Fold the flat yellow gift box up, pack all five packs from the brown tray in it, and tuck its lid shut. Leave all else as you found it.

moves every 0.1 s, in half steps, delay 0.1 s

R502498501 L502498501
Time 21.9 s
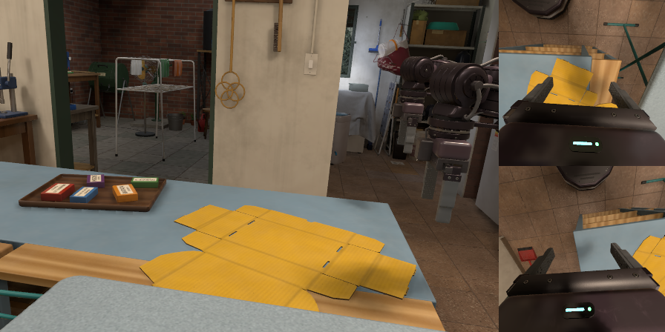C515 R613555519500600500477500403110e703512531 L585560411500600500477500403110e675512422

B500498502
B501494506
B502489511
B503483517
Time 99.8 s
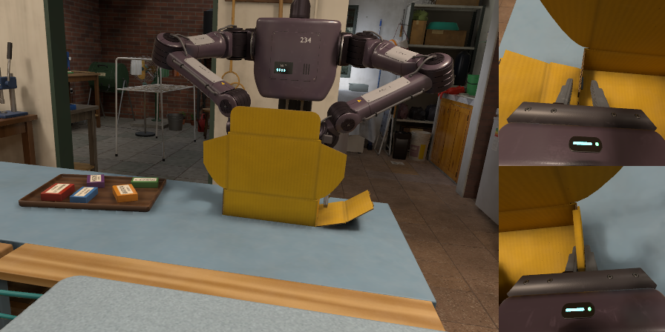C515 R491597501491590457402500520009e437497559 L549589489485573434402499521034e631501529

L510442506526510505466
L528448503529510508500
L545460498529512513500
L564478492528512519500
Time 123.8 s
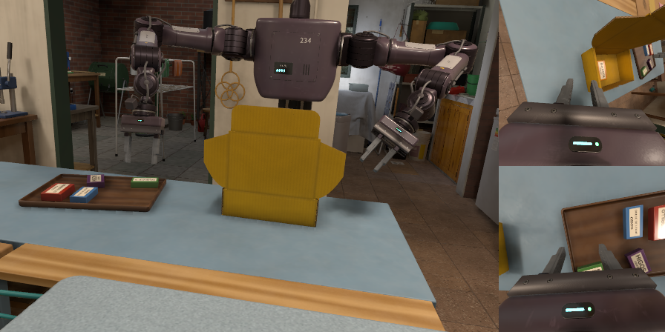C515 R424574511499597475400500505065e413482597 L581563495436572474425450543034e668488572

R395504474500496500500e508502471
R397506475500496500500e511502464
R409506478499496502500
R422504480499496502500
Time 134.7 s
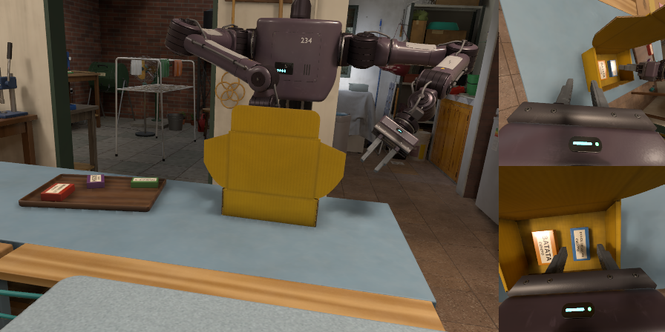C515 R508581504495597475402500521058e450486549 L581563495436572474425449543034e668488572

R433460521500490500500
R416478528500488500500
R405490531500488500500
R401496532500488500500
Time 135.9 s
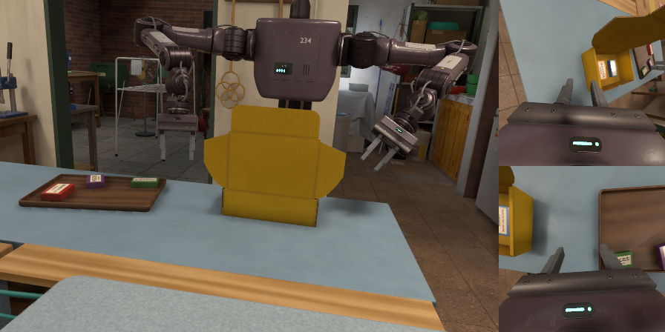C515 R448573522503597474400501493070e412482599 L581563495436572474425450543034e668488572

R397506519501486502500
R397506519500486500500
R400506520500486500500
R400506520500486500500
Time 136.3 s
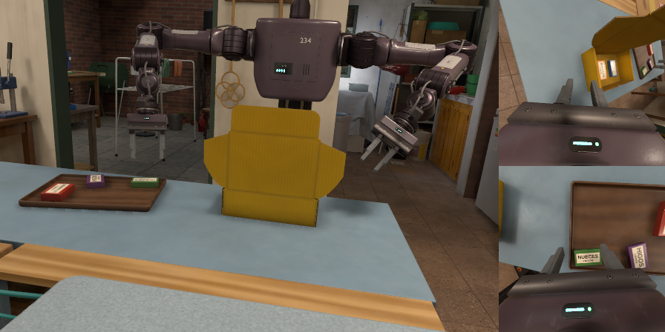C515 R425575526505597475402501483070e411485613 L581563495436572474425450543034e668488572

R400508520501486502500
R398508521501488502500
R402506519500488500500e501496498
R411504517498488501500e501494489
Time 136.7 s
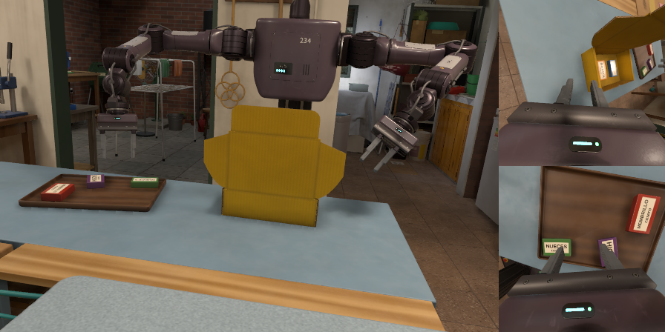C515 R403577531508597476404501473070e410486617 L581563495436572474425450543034e668488572

R425502513499490502500e501496483
R447502511501492502500e501494483
R467500507
R485498504
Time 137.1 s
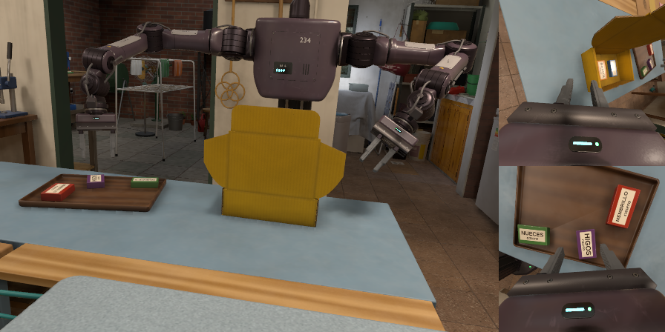C515 R388578533509597476406500466070e410485615 L581563495436572474425450543034e668488572

hold
R502498501500500500500
hold
hold
hold
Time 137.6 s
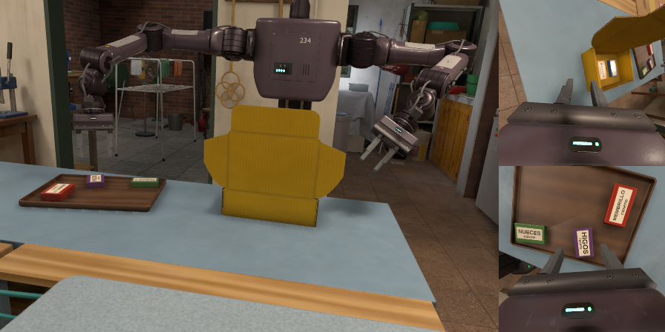C515 R387578534509597476406501466070e410485615 L581563495436572474425450543034e668488572

hold
hold
R505498503
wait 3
R500514500
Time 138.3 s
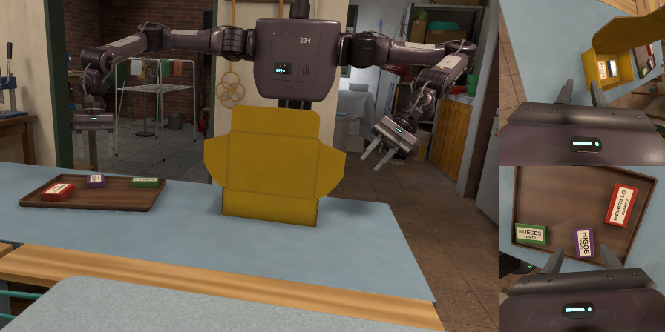C515 R388578534509597476406501466070e410485615 L581563495436572474425450543034e668488572

R498534499498498501500
R498554501
R501564502
R501558502
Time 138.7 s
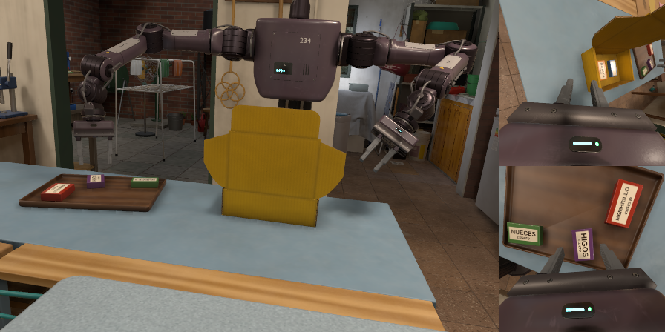C515 R387585533509596475406500465070e411486612 L581563495436572474425450543034e668488572

R501544502
R502528501
R502516501
hold
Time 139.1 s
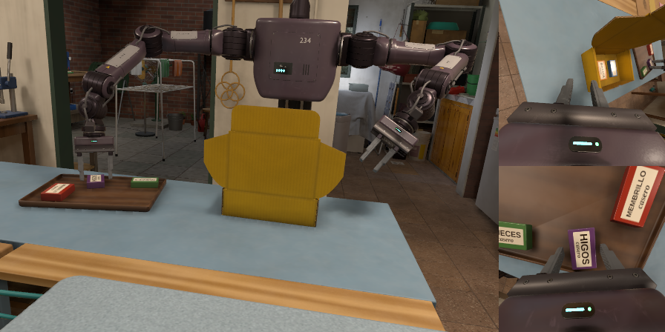C515 R387596533509596476406500465070e411488608 L581563495436572474425450543034e668488572

R501500502
R501498502501500502497
hold
R502498501500500500500
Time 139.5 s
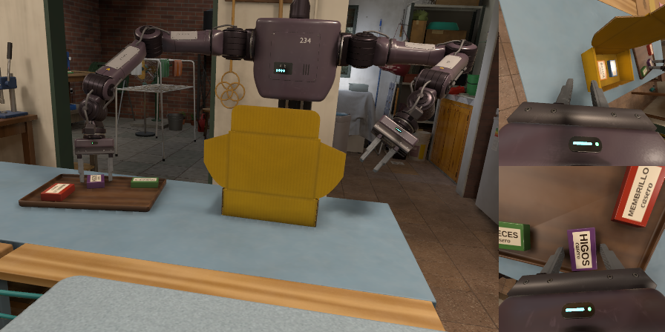C515 R387597533509597476406500465070e411489607 L581563495436572474425450543034e668488572

hold
R501498502500500500497
hold
R502498501500500500497
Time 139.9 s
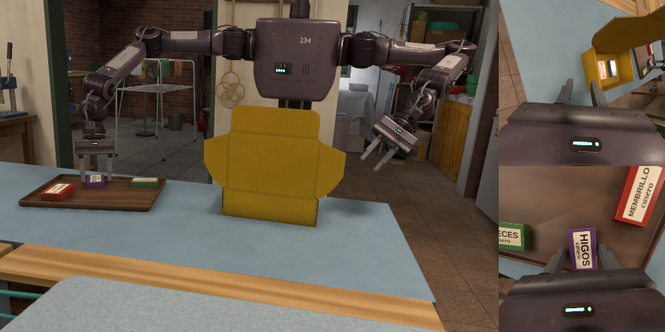C515 R387597533509597476406500465064e411489607 L581563495436572474425450543034e668488572

hold
R501496502500500500497
R501496502
R501498502500500500497
